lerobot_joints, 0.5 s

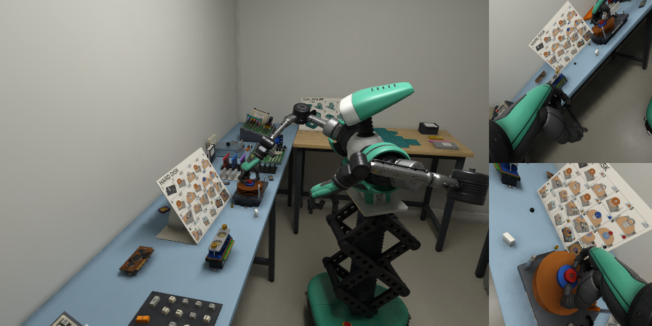R joints 123 46 -121 107 75 -45 50, 556 -124 89, 0 1 -100, 94 34 0, 21, tips 16 22 107, 17 72 108, 7 43 74, -10 40 66, -21 39 60. L joints 81 121 -55 125 123 -67 -23, 331 399 221, -1 0 -100, -86 50 1, 38, tips 15 -10 125, 15 -83 126, 6 -43 74, -10 -40 66, -22 -39 59. Torso joints 233. Base. Camera 591 1297 762, -1 -93 -37, -100 2 -2
{"right_j1.pos": 123.1, "right_j2.pos": 46.4, "right_j3.pos": -121.3, "right_j4.pos": 107.3, "right_j5.pos": 74.9, "right_j6.pos": -44.9, "right_j7.pos": 49.8, "right_grip.pos": 22, "right_thumb_x.pos": 16.1, "right_thumb_y.pos": 21.8, "right_thumb_z.pos": 106.7, "right_index_x.pos": 16.6, "right_index_y.pos": 71.8, "right_index_z.pos": 107.9, "right_middle_x.pos": 6.6, "right_middle_y.pos": 43.4, "right_middle_z.pos": 74.0, "right_ring_x.pos": -9.7, "right_ring_y.pos": 40.3, "right_ring_z.pos": 66.2, "right_little_x.pos": -21.3, "right_little_y.pos": 39.0, "right_little_z.pos": 59.6, "left_j1.pos": 80.8, "left_j2.pos": 121.2, "left_j3.pos": -55.2, "left_j4.pos": 125.2, "left_j5.pos": 122.9, "left_j6.pos": -67.2, "left_j7.pos": -23.3, "left_grip.pos": 40, "left_thumb_x.pos": 14.9, "left_thumb_y.pos": -10.1, "left_thumb_z.pos": 124.8, "left_index_x.pos": 14.7, "left_index_y.pos": -83.4, "left_index_z.pos": 125.8, "left_middle_x.pos": 6.3, "left_middle_y.pos": -43.5, "left_middle_z.pos": 74.2, "left_ring_x.pos": -10.0, "left_ring_y.pos": -40.0, "left_ring_z.pos": 65.8, "left_little_x.pos": -21.6, "left_little_y.pos": -39.3, "left_little_z.pos": 59.5, "t1.pos": 233.3, "forward.pos": 0.0, "left.pos": 0.0, "turn_left.pos": 0.0}

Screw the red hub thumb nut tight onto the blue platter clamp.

{"right_j1.pos": 123.1, "right_j2.pos": 46.5, "right_j3.pos": -121.3, "right_j4.pos": 107.2, "right_j5.pos": 75.0, "right_j6.pos": -44.9, "right_j7.pos": 49.6, "right_grip.pos": 12, "right_thumb_x.pos": 17.1, "right_thumb_y.pos": 27.3, "right_thumb_z.pos": 104.9, "right_index_x.pos": 18.5, "right_index_y.pos": 62.5, "right_index_z.pos": 106.1, "right_middle_x.pos": 6.6, "right_middle_y.pos": 43.3, "right_middle_z.pos": 73.7, "right_ring_x.pos": -9.7, "right_ring_y.pos": 40.4, "right_ring_z.pos": 66.3, "right_little_x.pos": -21.1, "right_little_y.pos": 39.0, "right_little_z.pos": 59.5, "left_j1.pos": 80.8, "left_j2.pos": 121.2, "left_j3.pos": -55.1, "left_j4.pos": 125.2, "left_j5.pos": 122.9, "left_j6.pos": -67.2, "left_j7.pos": -23.3, "left_grip.pos": 40, "left_thumb_x.pos": 14.9, "left_thumb_y.pos": -10.2, "left_thumb_z.pos": 124.8, "left_index_x.pos": 14.7, "left_index_y.pos": -83.8, "left_index_z.pos": 125.8, "left_middle_x.pos": 6.3, "left_middle_y.pos": -43.5, "left_middle_z.pos": 73.8, "left_ring_x.pos": -10.1, "left_ring_y.pos": -40.2, "left_ring_z.pos": 65.8, "left_little_x.pos": -21.4, "left_little_y.pos": -39.3, "left_little_z.pos": 59.5, "t1.pos": 233.3, "forward.pos": 0.0, "left.pos": -0.1, "turn_left.pos": 0.0}
